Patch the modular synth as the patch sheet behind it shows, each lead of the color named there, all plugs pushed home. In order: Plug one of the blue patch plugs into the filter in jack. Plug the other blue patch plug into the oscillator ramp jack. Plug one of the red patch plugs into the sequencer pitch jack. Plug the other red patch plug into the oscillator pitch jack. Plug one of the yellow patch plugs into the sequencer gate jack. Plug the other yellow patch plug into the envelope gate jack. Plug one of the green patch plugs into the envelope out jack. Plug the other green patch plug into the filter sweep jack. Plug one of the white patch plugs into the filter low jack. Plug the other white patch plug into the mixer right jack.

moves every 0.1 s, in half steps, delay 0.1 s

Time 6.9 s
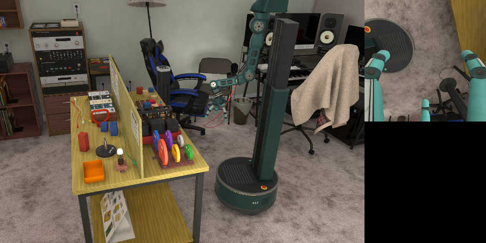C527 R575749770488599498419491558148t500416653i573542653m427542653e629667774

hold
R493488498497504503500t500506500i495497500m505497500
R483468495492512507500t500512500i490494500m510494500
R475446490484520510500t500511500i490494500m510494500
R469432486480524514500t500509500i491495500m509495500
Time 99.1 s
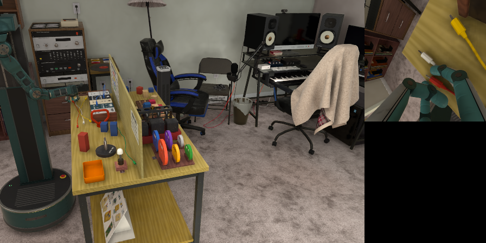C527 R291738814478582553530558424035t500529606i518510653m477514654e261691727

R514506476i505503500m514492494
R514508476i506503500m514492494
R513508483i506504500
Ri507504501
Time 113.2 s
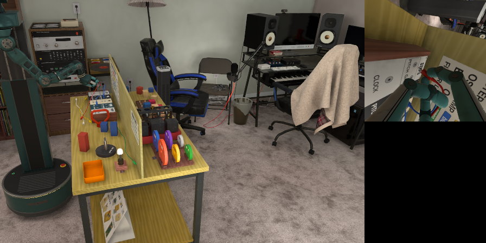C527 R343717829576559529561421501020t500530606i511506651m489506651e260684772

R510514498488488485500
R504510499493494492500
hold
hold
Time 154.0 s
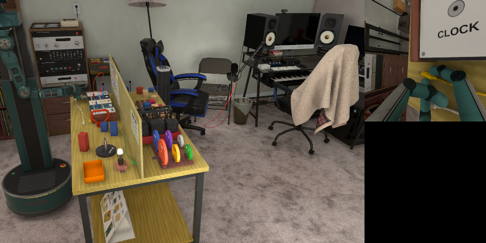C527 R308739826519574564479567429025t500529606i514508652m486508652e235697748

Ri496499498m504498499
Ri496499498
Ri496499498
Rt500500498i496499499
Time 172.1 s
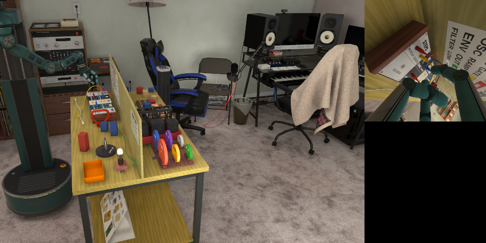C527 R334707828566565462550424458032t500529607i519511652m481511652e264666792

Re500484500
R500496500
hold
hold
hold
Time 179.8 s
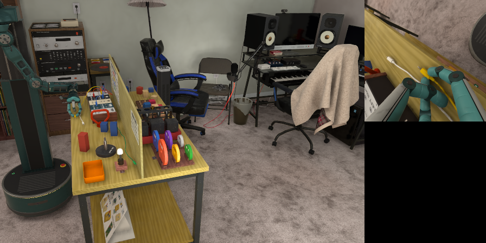C527 R317739744516579441480561576021t500529607i512507651m488507651e250685759

R500498500i492496495m507496495
hold
Rt500500498
Rt500500497
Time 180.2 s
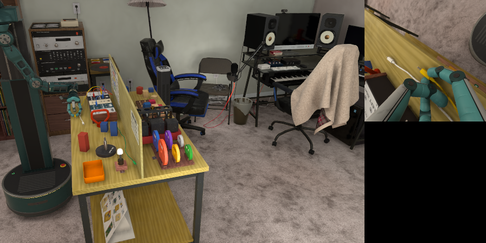C527 R317739744516579441480561576021t500529606i512507650m488507650e250685759

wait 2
Ri492495499m508495499
Rt500500501i487492491m513492491
Rt500500502
Rt500500502
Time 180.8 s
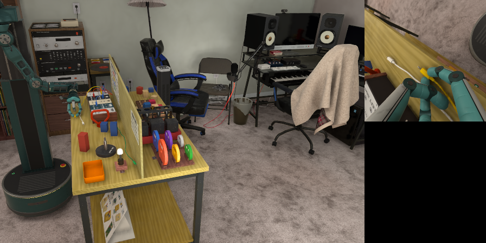C527 R317739744516579441480561576021t500529604i512507651m489506651e250685759

Rm512493492
Rt500500498i487492492m511494493
Rt500499497
hold
hold
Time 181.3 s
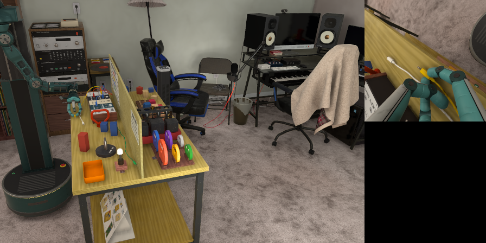C527 R317739744516579441480561576020t500529603i512507650m489506649e250685759

R500476500
R500456500502502499500
R500460500512508493500
R499478498524516489500
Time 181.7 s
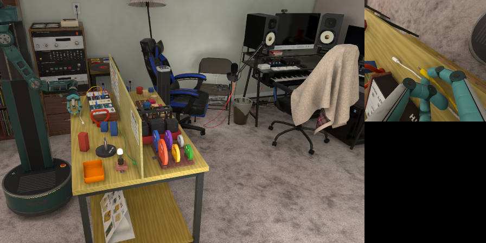C527 R317734744516580442481560577020t500528603i512507650m489506649e249685758

R499488498529520487500
R503492501529520485500
R501494504531520485500
R501496504531520485500
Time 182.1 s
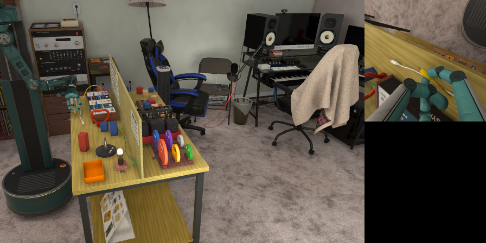C527 R317732745518588457497544590019t500528603i512507650m489506649e248686755

R501496504531520486500
R503496503531520486500
R504496505531520485500
R504496505531518485500
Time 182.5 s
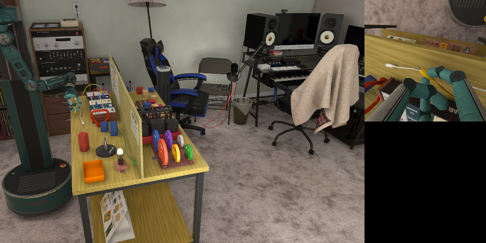C527 R318731746522594475514522596020t500528603i512507650m489506649e247687753

R505496507532518484500
R505494507532518484500
R505494509532518484500
R505492509531518486500
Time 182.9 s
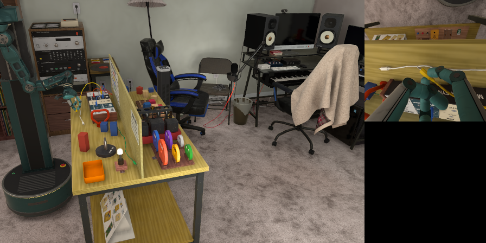C527 R319730748531595493528498596019t500528603i512507650m489506649e245688750

R506492511531518486500
R507490512533518486500
R507488514532518484500
R507484514532518484500
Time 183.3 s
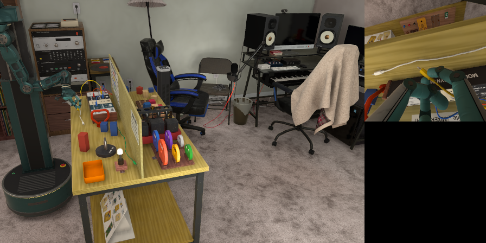C527 R321728751541591510539473588019t500528603i512507650m489506649e242688747

R509482518531518486500
R509480520532520488500
R508478523532520488500
R509474524532520488500
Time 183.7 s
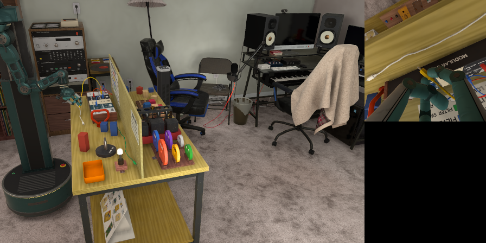C527 R323724755552582523546450574020t500528603i512507650m489506649e240689745

R510470528532520488500
R512466532533520490500
R510464534533520492500
R512464534534522494500
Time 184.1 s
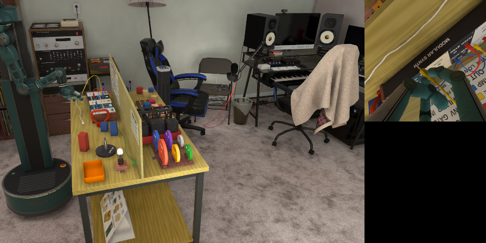C527 R325717762562572532551432553019t500528603i512507650m489506649e238689744

R512466534533522497500
R516472532531522497500
R528488530525516497500
R542506527518510498500
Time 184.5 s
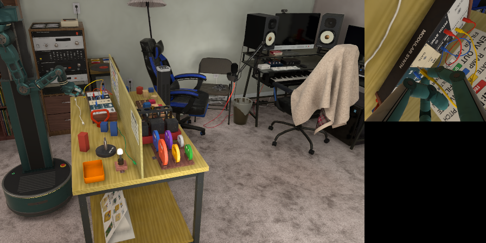C527 R328711769569562537556422528020t500528603i512507650m489506649e239689744

R557520528510506498500
R562528529
R556534526
R544534520
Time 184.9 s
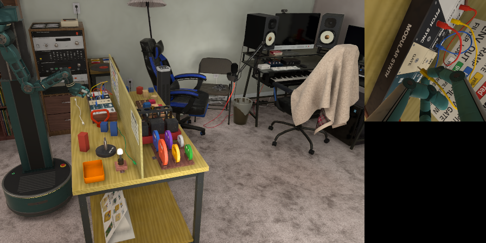C527 R340715774571559538556420521019t500528603i512507650m489506649e246688746

R524520513
R508506504
hold
hold
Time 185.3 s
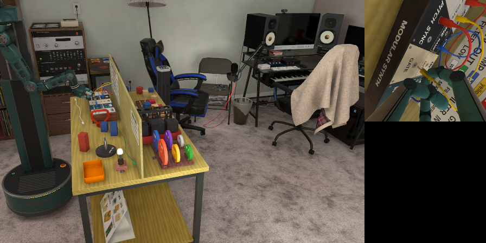C527 R345719777571559538556420521019t500528603i512507650m489506649e250686747

hold
hold
hold
R502506499499500498500
R504512499499500496500
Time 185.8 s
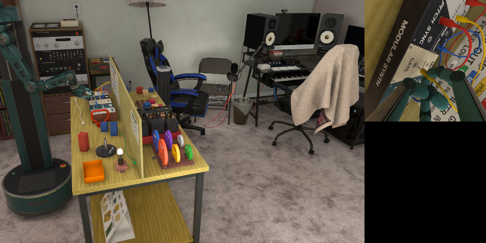C527 R345719777571559538556420521020t500528603i512507650m489506649e250686747

R502516499
R502516499499500498500
R500514500
R500512500
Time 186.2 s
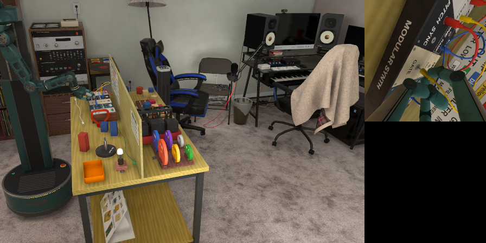C527 R345721776572558538554419521019t500528603i512507650m489506649e249687747

R497510499
hold
hold
hold
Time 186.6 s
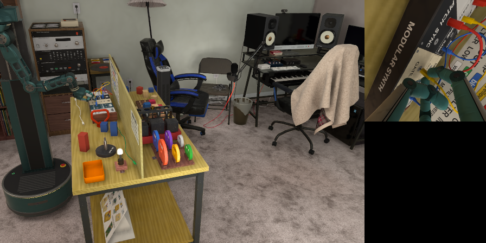C527 R345723776572558538554418521020t500528603i512507650m489506649e249687747

hold
Rt500501503i506504499m494504499
Rt500501502
Rt500500499i506504499m494504499
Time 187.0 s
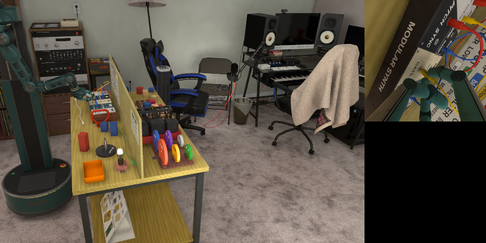C527 R345723776572558538554419521023t500529605i514508649m487507648e249687747

Ri506504501m492504501
Ri502501502m497502503
Ri498499503m501499503
hold
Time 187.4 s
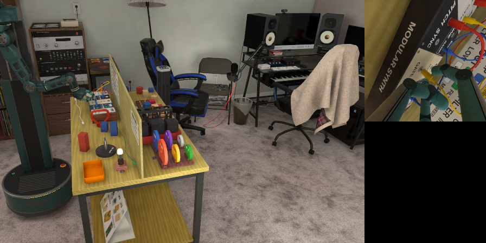C527 R345723776572558538554419522033t500528603i520511650m480511650e249687747

Rt500500501i498499502m502499502
Rt500501502
hold
Rt500501502
Rt500500502
R500498500
R501492502
